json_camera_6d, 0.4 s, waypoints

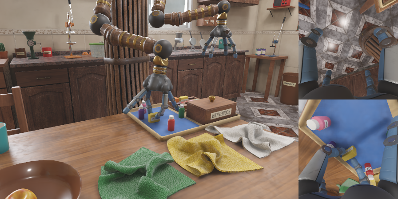R 21 62 930, -13 97 21, 57 24 -78, 32, tips 0 -26 179, 144 0 160, 0 26 179, -146 0 157. L 458 -298 1360, 0 95 31, -68 23 -70, 195, tips 0 110 179, 110 0 179, 0 -110 179, -110 0 179. Base. Camera 389, 0 -95 -30
{"right": {"position": [0.021, 0.062, 0.930], "rotation": [0.810, -0.018, 0.586, 0.572, 0.245, -0.783], "gripper": 0.032, "thumb": [0.000, -0.026, 0.179], "index": [0.144, 0.000, 0.160], "middle": [0.000, 0.026, 0.179], "ring": [-0.146, 0.000, 0.157]}, "left": {"position": [0.458, -0.298, 1.360], "rotation": [0.731, 0.208, -0.650, -0.683, 0.225, -0.695], "gripper": 0.195, "thumb": [0.000, 0.110, 0.179], "index": [0.110, 0.000, 0.179], "middle": [0.000, -0.110, 0.179], "ring": [-0.110, 0.000, 0.179]}, "base": [0.000, 0.000, 0.000]}

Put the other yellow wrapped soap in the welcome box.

{"right": {"position": [0.022, 0.065, 0.932], "rotation": [0.816, -0.021, 0.578, 0.565, 0.246, -0.788], "gripper": 0.032, "thumb": [0.000, -0.026, 0.179], "index": [0.146, 0.000, 0.157], "middle": [0.000, 0.026, 0.179], "ring": [-0.147, 0.000, 0.157]}, "left": {"position": [0.458, -0.298, 1.360], "rotation": [0.731, 0.208, -0.650, -0.683, 0.225, -0.695], "gripper": 0.195, "thumb": [0.000, 0.110, 0.179], "index": [0.110, 0.000, 0.179], "middle": [0.000, -0.110, 0.179], "ring": [-0.110, 0.000, 0.179]}, "base": [0.000, 0.000, 0.000]}
